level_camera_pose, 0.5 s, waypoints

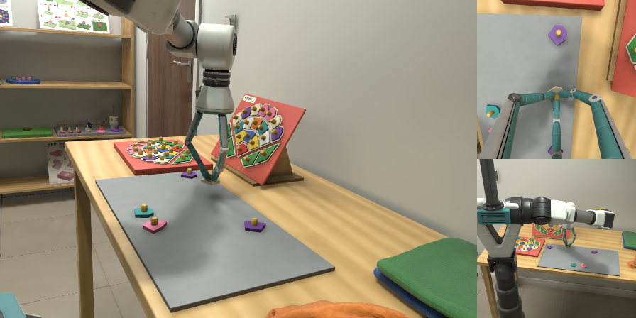R -44 290 908, 0 100 0, 100 0 0, 8, tips 0 -10 199, 9 5 199, -9 5 199. Base. Camera 1125, 2 26 96, 100 -6 0
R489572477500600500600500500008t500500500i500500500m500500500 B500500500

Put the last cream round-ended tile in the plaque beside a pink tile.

R486567481500600501598500519000t500510496i485492494m514492494
